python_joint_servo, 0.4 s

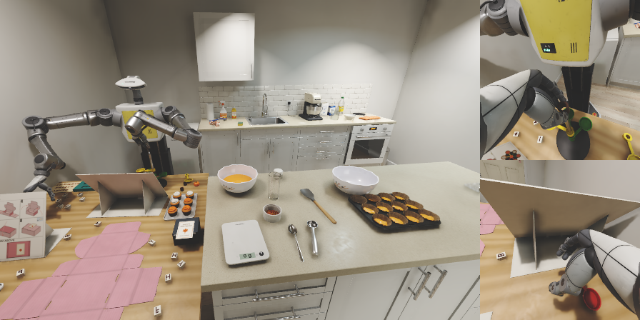R joints 60 80 -91 111 27 -44 124, 666 -391 140, 20 31 -93, 82 -58 -2, 61, tips 12 12 134, 25 90 135, 6 89 136, -11 43 71. L joints 64 40 -41 131 131 -98 -23, 328 83 308, -25 30 -92, 76 65 0, 18, tips 16 -33 134, 25 -68 135, 7 -65 135, -11 -47 60. Torso joints 773. Base. Camera 1690 535 779, -90 12 -41, 14 99 -1
right.servo_j([1.051, 1.389, -1.580, 1.936, 0.476, -0.768, 2.168])
right.gripper.move(0.061)
right.move_thumb(0.012, 0.012, 0.134)
right.move_index(0.025, 0.090, 0.135)
right.move_middle(0.006, 0.089, 0.136)
right.move_ring(-0.011, 0.043, 0.071)
left.servo_j([1.110, 0.703, -0.713, 2.279, 2.294, -1.702, -0.395])
left.gripper.move(0.018)
left.move_thumb(0.016, -0.033, 0.134)
left.move_index(0.025, -0.068, 0.135)
left.move_middle(0.007, -0.065, 0.135)
left.move_ring(-0.011, -0.047, 0.060)
torso.move(0.773)
base.move(0.000, 0.000, 0.000)

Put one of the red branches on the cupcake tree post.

right.servo_j([0.932, 1.360, -1.541, 1.852, 0.404, -0.961, 2.493])
right.gripper.move(0.062)
right.move_middle(0.006, 0.090, 0.136)
left.servo_j([1.110, 0.703, -0.712, 2.278, 2.295, -1.703, -0.395])
left.gripper.move(0.003)
left.move_thumb(0.014, -0.046, 0.130)
left.move_index(0.025, -0.060, 0.133)
left.move_middle(0.007, -0.060, 0.133)
torso.move(0.772)
